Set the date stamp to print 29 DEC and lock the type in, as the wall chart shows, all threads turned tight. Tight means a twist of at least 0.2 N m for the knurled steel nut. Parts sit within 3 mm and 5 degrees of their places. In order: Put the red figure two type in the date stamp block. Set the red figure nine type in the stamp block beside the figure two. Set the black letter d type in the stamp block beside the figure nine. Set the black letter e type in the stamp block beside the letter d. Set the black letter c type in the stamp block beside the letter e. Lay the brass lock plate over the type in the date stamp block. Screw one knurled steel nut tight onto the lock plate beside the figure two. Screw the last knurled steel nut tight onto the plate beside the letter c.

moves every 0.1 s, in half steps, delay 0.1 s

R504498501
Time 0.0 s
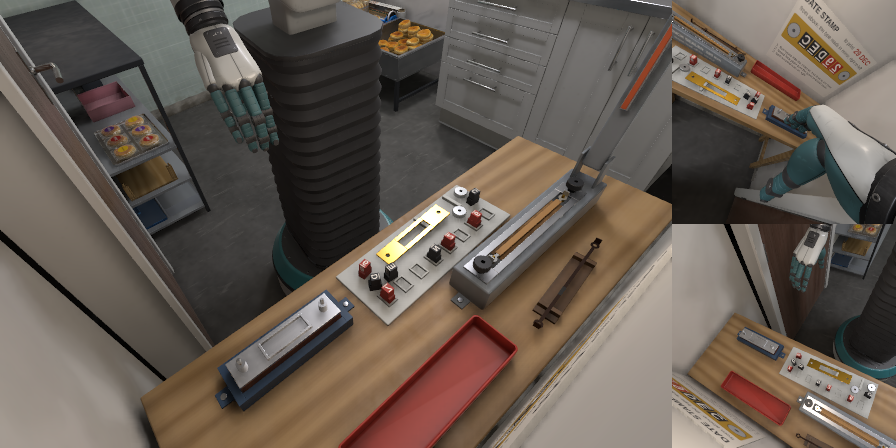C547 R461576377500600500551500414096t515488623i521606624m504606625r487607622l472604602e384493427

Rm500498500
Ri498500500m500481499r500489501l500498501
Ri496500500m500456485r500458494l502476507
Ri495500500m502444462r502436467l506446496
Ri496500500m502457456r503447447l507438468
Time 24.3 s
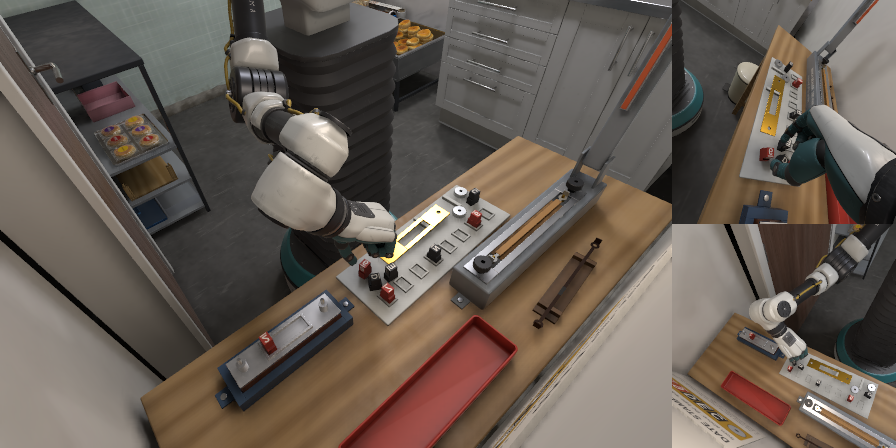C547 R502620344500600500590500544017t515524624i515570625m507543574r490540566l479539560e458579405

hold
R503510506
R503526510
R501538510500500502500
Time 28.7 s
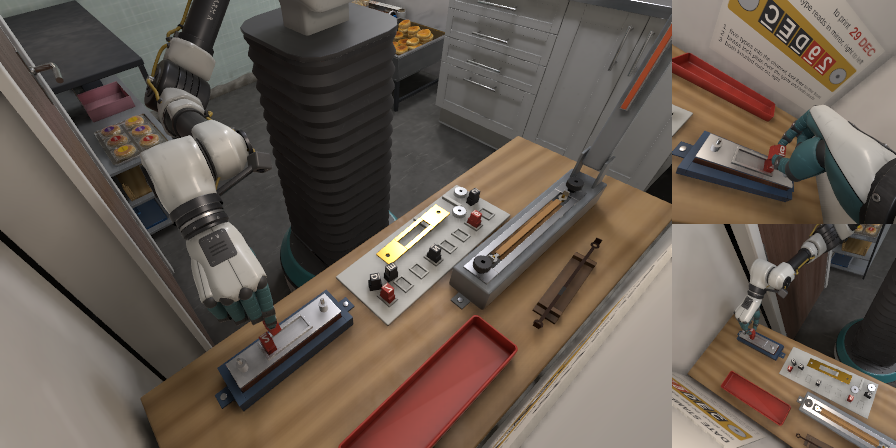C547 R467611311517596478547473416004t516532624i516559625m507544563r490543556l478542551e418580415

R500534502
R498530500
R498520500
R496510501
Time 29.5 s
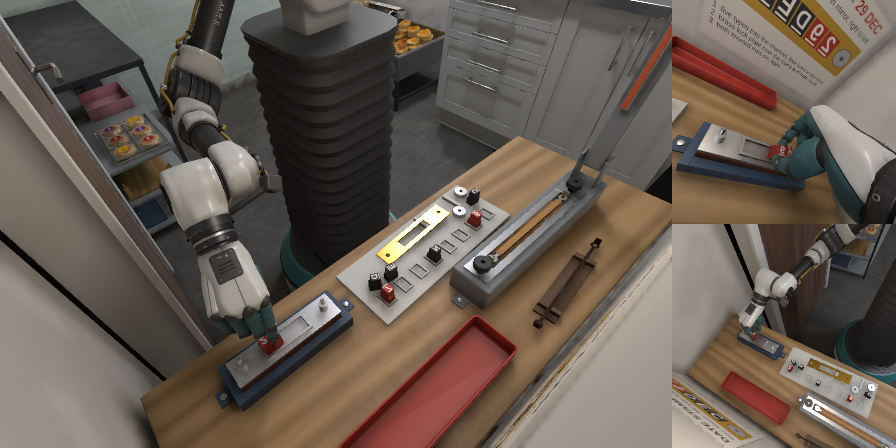C547 R466619311516596479541474413004t516532624i516559625m507544563r490543556l478542551e422584418

R505498495523500519500
R511500492528500522500
R511500492527500520500
R510500497518500513500
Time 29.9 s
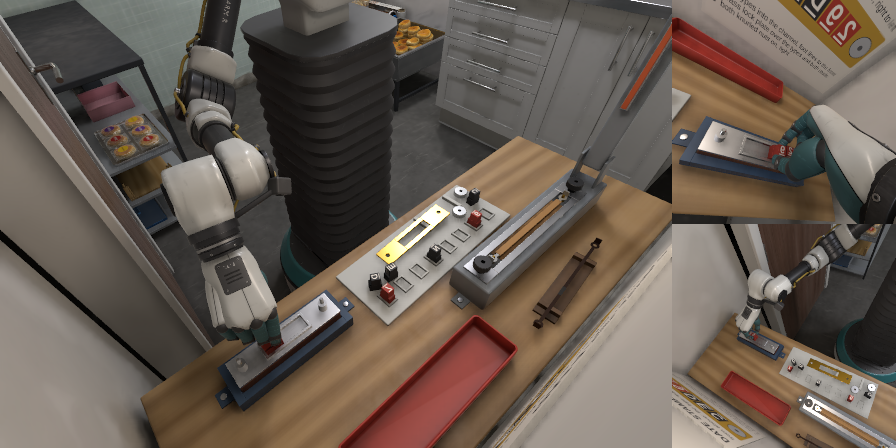C547 R467620310506599491543489410004t516532624i516559625m507544563r490543556l478542551e431583412

R506500499509500507500
hold
R501500504
hold
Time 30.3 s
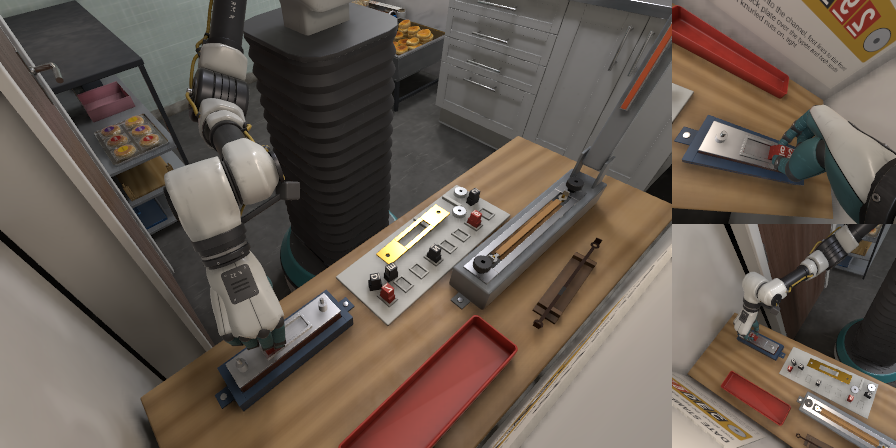C547 R467620309499600500544501410004t515532624i516559625m507544563r490543556l478542551e439581408

hold
Rt500506498i501494498
Rt500501500i500500501
Rt500498500i500502500
Rt500496500i499504500
Rt500494500i499507499m500500502r500499502l500499501
Rt500494500i499508499m500499505r501496503l500500503
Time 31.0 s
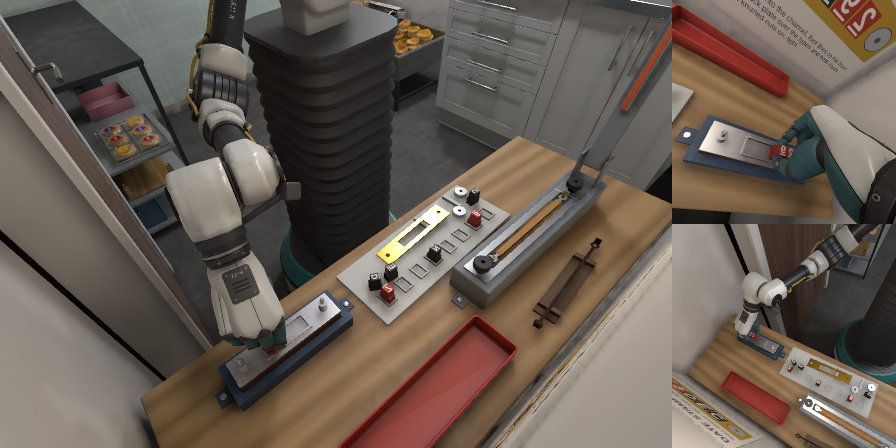C547 R468621309499600500544501410007t515530624i516560626m507544563r490543556l478542551e439581408

Rt500498500i500505500m500499504r500499505l500499503
Rm499499507r500499504l501498506
R503478506r500500507
R512450510500504500500m499500505r500499505l500500503
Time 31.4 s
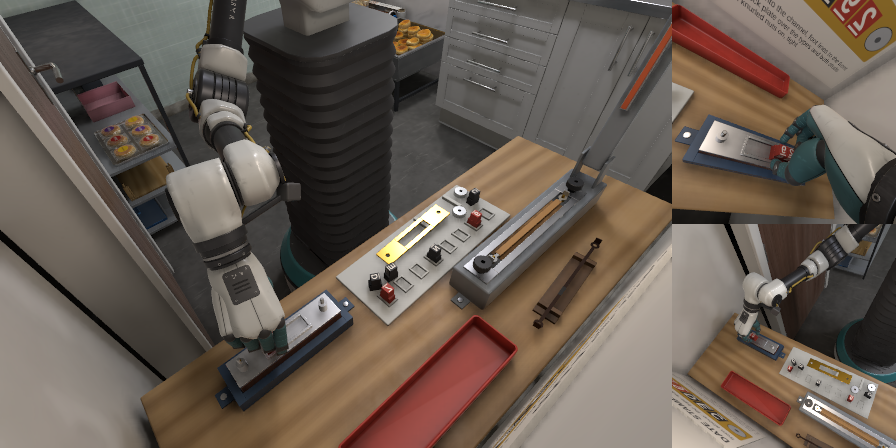C547 R468621309499600500544501410015t515526624i515568625m507543568r490541560l478541555e439582408

R537442529498514500500m500500502r500500504l500500502
R573464556498530500500m500500502r500500502
R600490578500540500500m500501502
R612496585500544500500l501500501
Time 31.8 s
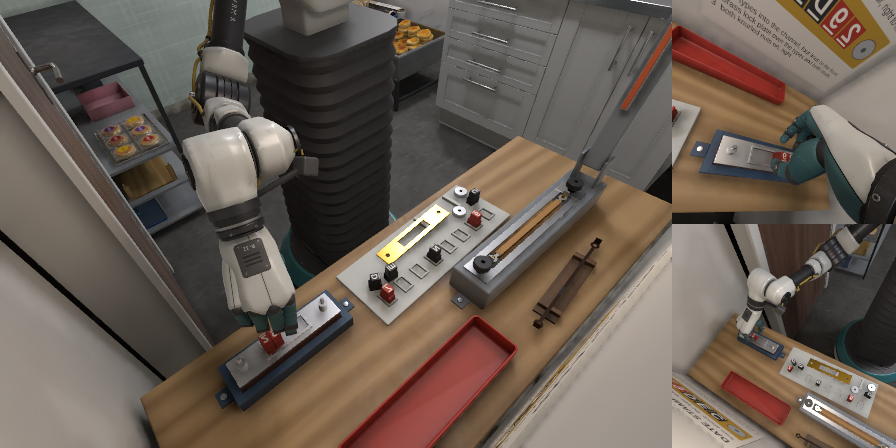C547 R475613315499600500534500406014t515526624i515568625m506543573r490540566l478540559e441585411

R609498583500544500500
R609504583500544500500
R589516568500536500500
R560538548502524500500
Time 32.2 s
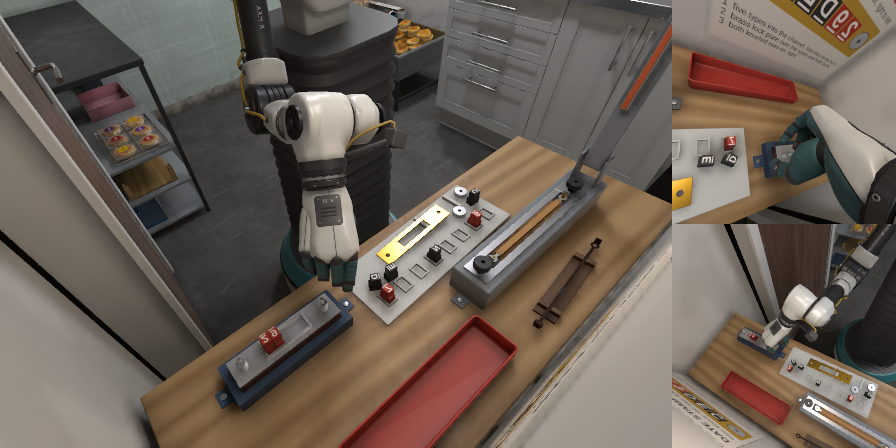C547 R496613331500600499504499400015t515526624i515568625m506544574r490540566l479540559e463595422

R528542524
R510526511500504500500
hold
R500498502500500500500
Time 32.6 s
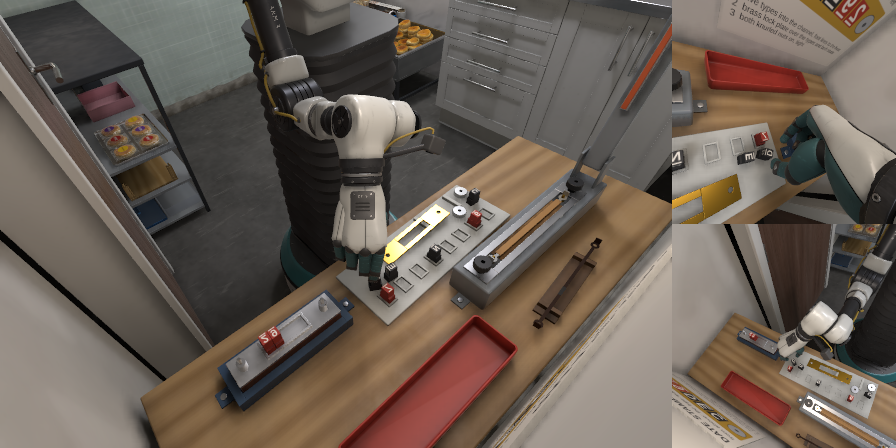C547 R504620337500600500493500400015t515526624i515568625m506544574r490540566l479540559e471598429

R503496504
R503498504
R506510501
R508524501
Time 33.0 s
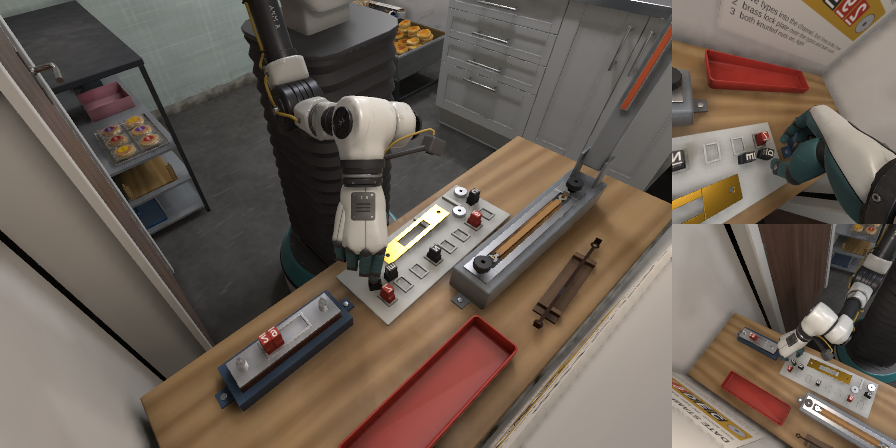C547 R505620337500600500493500400015t515526624i515568625m506544574r490540566l479540559e472598429

R506536501
R502538502500498500500
R501526504
hold
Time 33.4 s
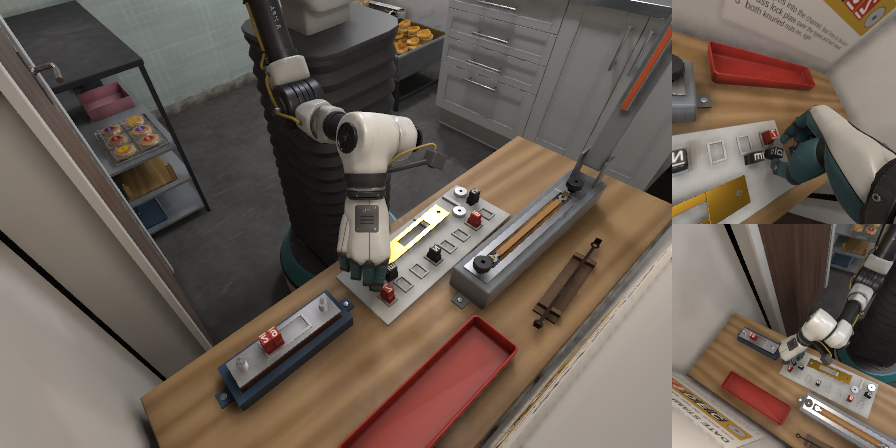C547 R506627337500600500493500400015t515526624i515568625m506544574r490540566l479540559e472599431

hold
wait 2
Rt500504500i500495500
hold
Ri500495500
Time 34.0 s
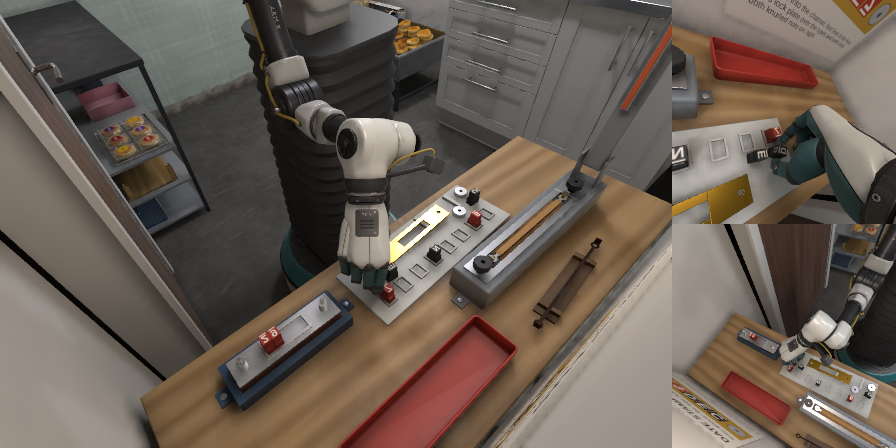C547 R506629337500600500494500400014t515527624i515567625m506544574r490540566l479540559e472599431

Rt500504500i500495500
Ri500495500
Rt500503500i501495500
Rt500503500i501494500
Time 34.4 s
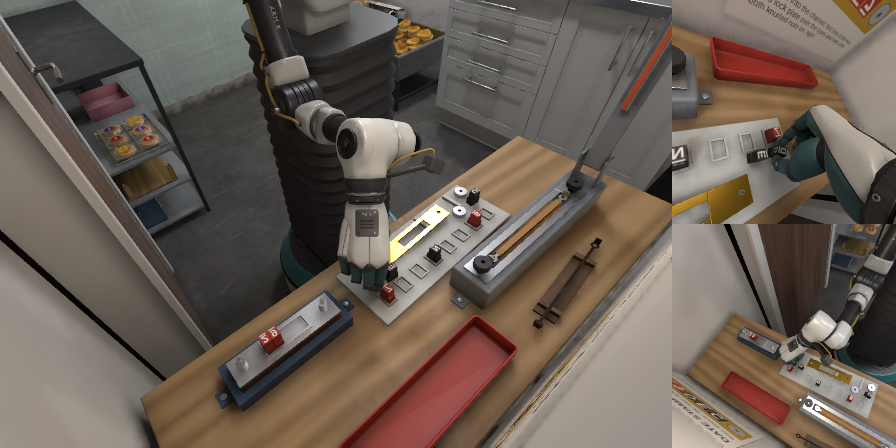C547 R506629337500600500494500400006t515532624i516561626m506544574r490540566l479540559e472599431

Rt500499500i500498500
Rt500505499i500494498m500500499r500500499l500500499
Rt501511497i502490496m500500497r500500497l500500497
R500492502t501515495i502487495
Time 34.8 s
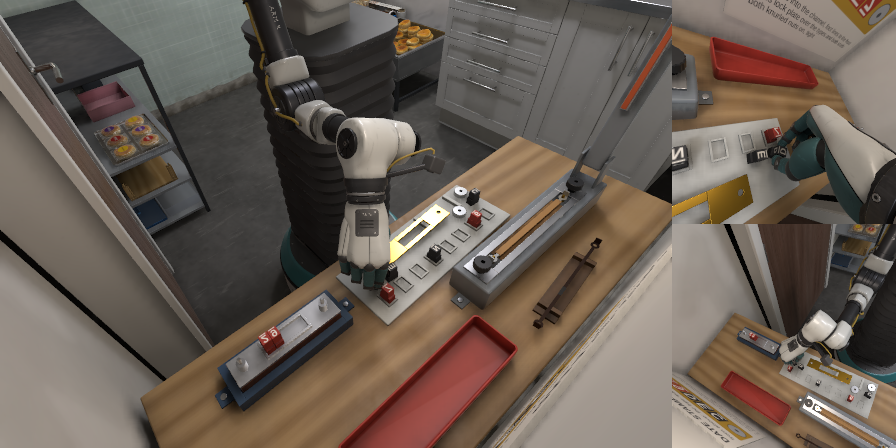C547 R506629337500600500494500400005t515531624i516558626m506544574r490540566l479540559e472599431

R500466502m500500497r500500497
R500438502500496500500t501515495i502487495m500500497r500500497l501501498
R497432505500478500500m500500497l501501498
R491444505500456500500t501514496m500500497r500500497l501501498
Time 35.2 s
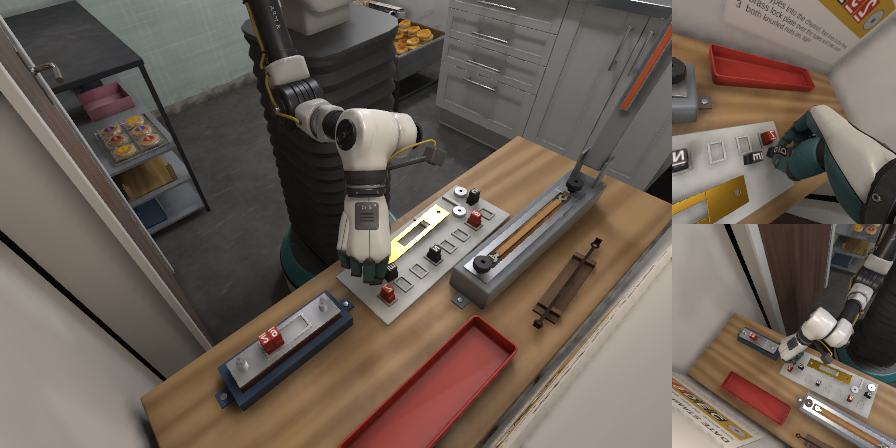C547 R506623337500600500494500400002t515533624i516557625m506544571r490540562l479540556e472598430

R487466506500436500500m500500497r500500497l500500498
R484484504500422500500
R485496506500418500500m500500497r500501497l500500498
R485498506500418498500
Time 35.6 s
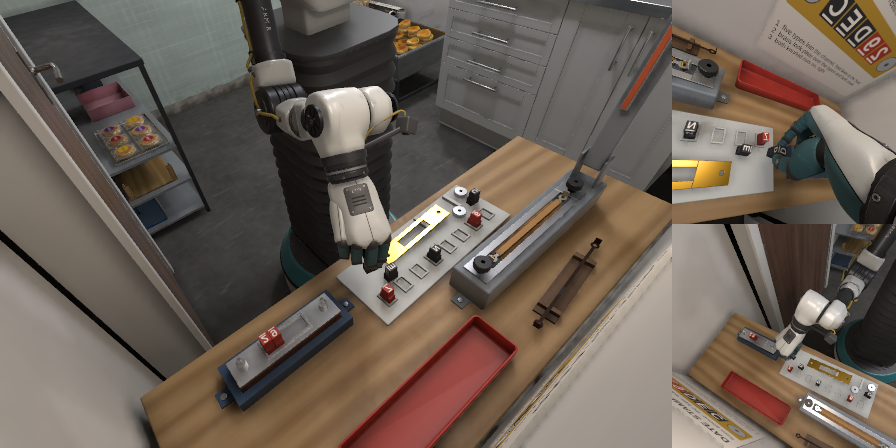C547 R504616337499600500534500406002t515533624i516557625m506544567r490540559l479541554e461598426

R487506508500418498500m500500497l500501498
R487518506500426498500
R491542505502450498500m500501498r499501499
R496558503502476498500
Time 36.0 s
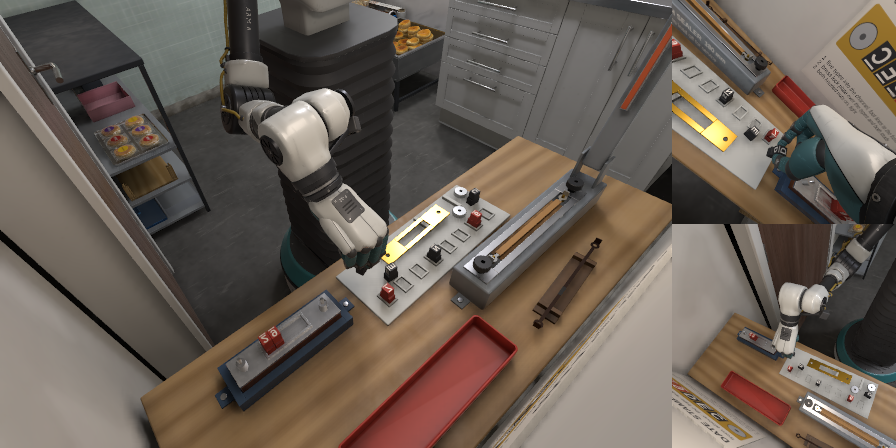C547 R501618338499600499579500439002t515533624i516557625m506544564r490541557l478541551e447594420

R501554504
R501534504m500500499r500501499
R501514504
hold
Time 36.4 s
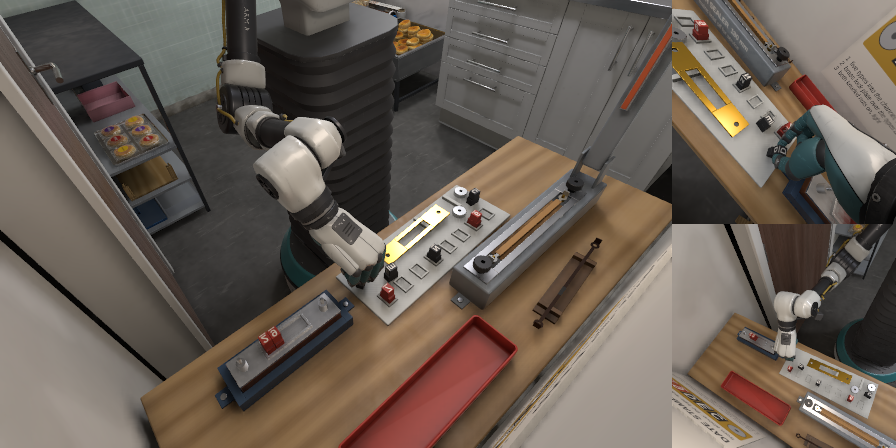C547 R500628338500600500585500448003t515533624i516557625m506545563r490542557l478542551e446594420

hold
Rt501507498i501493498
Rt500499500i500499500
Rt500498500i500502500
Rt500496500i500504500
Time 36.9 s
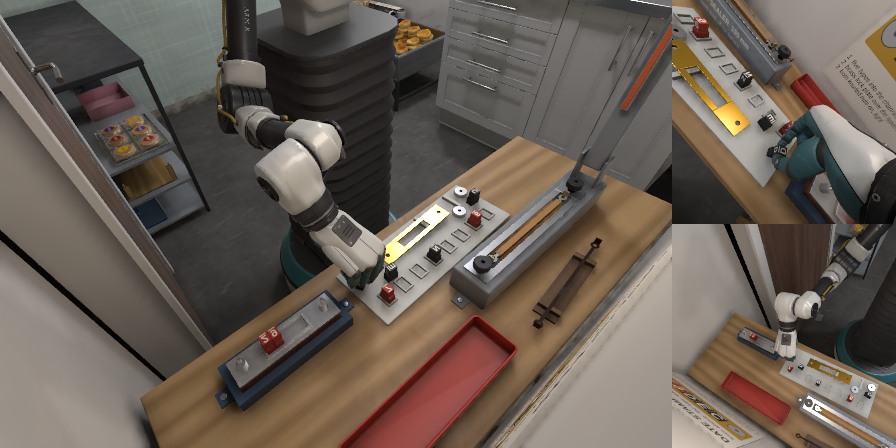C547 R500629338500600500585500448005t515532624i516558626m506545563r490542556l478542551e446594421

Rt500491500i499511500m500500502r500499502l500499501
Rt500491500i499511500m500497504r500497503l501497503
R500496502t500495500i499508500m500500506r500498506l500498505
Rm500498505
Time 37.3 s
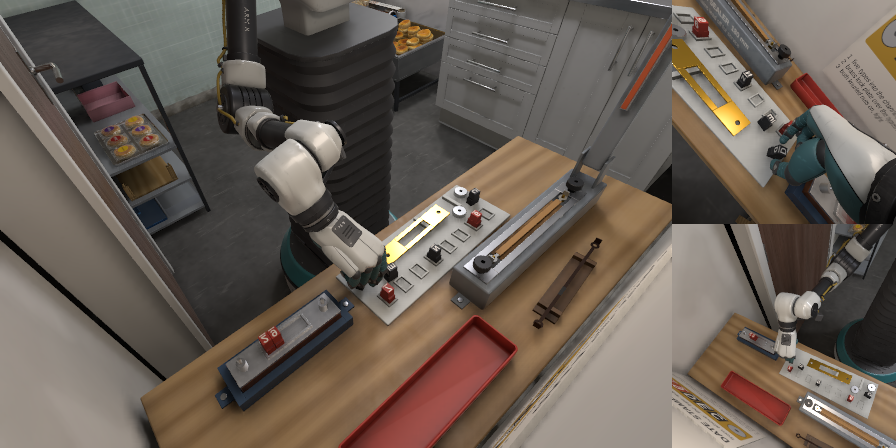C547 R500629338500600500585500447017t515524624i515568626m506544565r490540558l479540553e446594421

Rt500501500m500500506r500500503l500500503
Ri500499500m500500505r500500502
R500496502500524502500m500501505r500500502l501500502
R500496502500566502500m500500502r500500502
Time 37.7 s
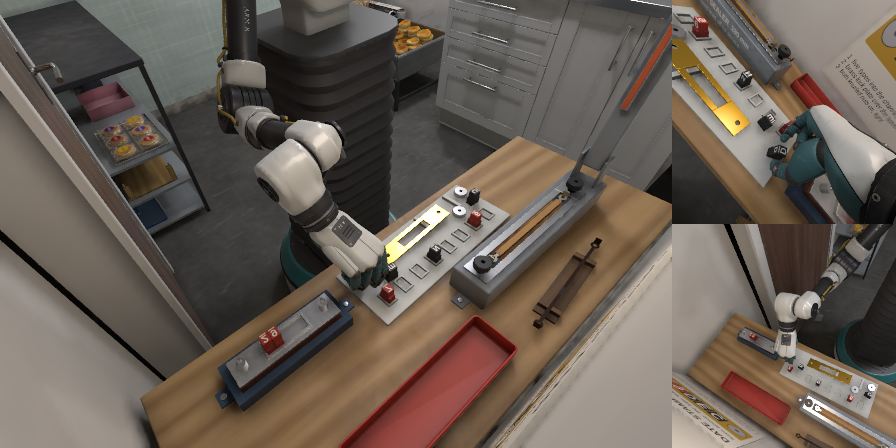C547 R500629338500600500585500447018t515524624i515570626m506543571r490540562l478539557e446594420

R501498504500598500500m500500502r500500502
R501496504498610500500r500500502l500500502
R500496502498612502500
R500496502500614502500
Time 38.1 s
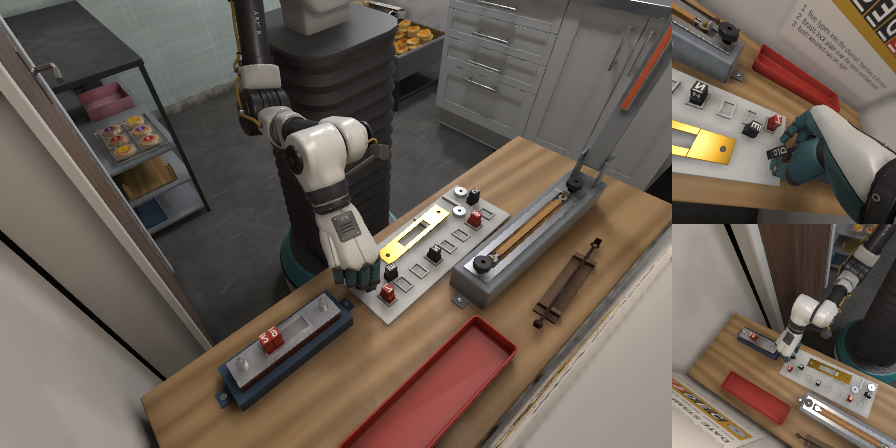C547 R500629338500600501534500406017t515524624i515569626m506543574r490540565l479539559e454600429

R500498502500612502500
R500498502498614502500
R501496504498590502500
R501494504498548502500
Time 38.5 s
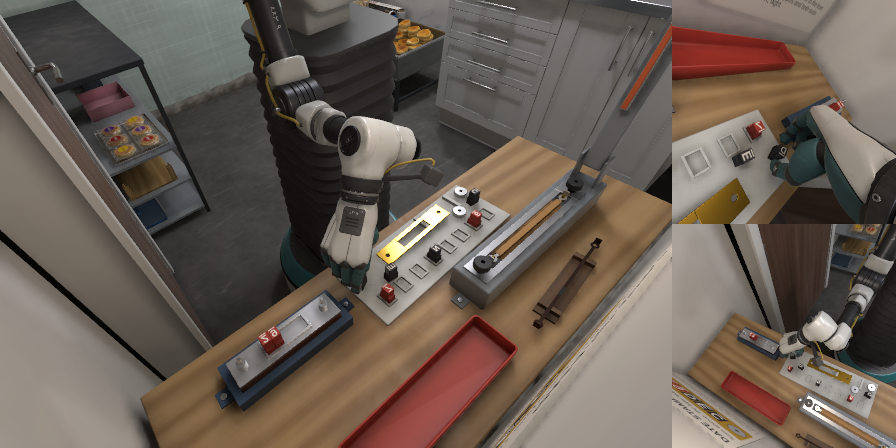C547 R500629338501600500458500409017t515524624i515569626m506543574r490540566l478539560e472599431

hold
hold
hold
hold
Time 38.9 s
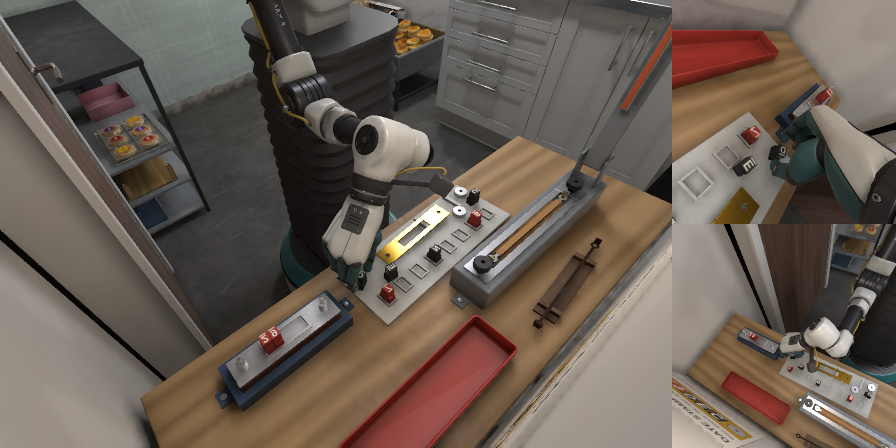C547 R500629338500600500447500415017t515524624i515569626m506543574r490540566l478539560e477597430

R499498504
hold
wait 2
Rt500504500i500494500
hold
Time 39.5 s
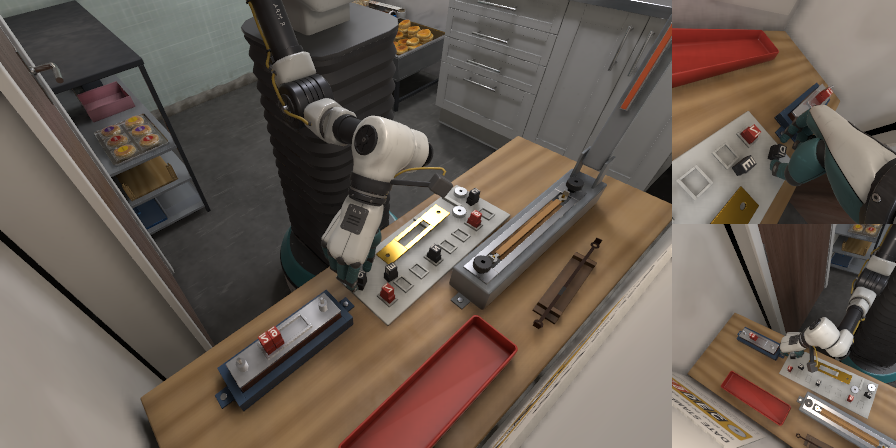C547 R499629338500600500447500415017t515524624i515569626m506543574r490540566l478539560e476597430

Rt500504500i500494500
Rt499504500i500494500
Rt500504500i501494500
Rt500504500i501494500
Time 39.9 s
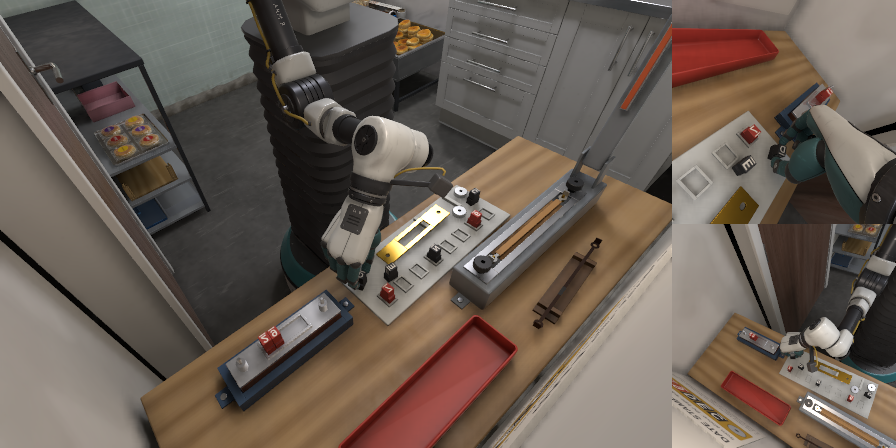C547 R499629338500600500447500415009t515528624i515563626m506543574r490540566l478539560e476597430

Rt500504500i501494500
Rt500502499i500495498
Rt501508497i501491496m500500497r500501498l501500498
Rt501514495i502486494r500500497
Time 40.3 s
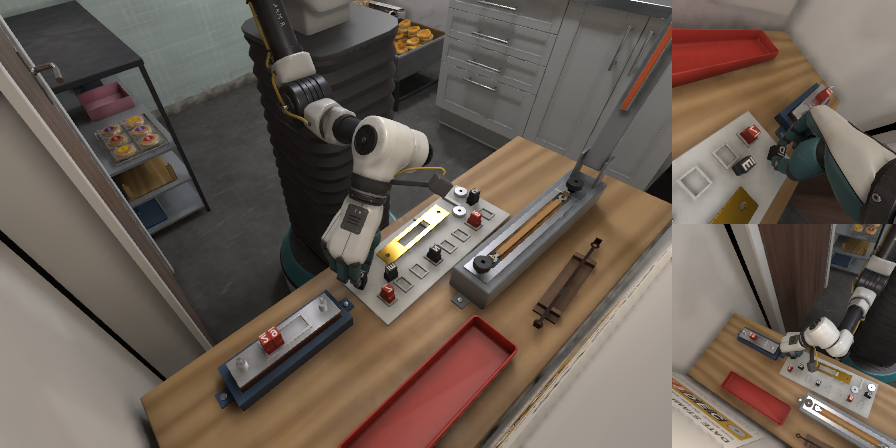C547 R499629338500600500447500415006t515530625i516558626m506543575r490540566l478539560e476597430

R500490502m500500497l501500497
R500462502m500500497r500500497l501500497
R498430502500498500500m500500497r500500497
R493408495498490498500m500500497l500500498
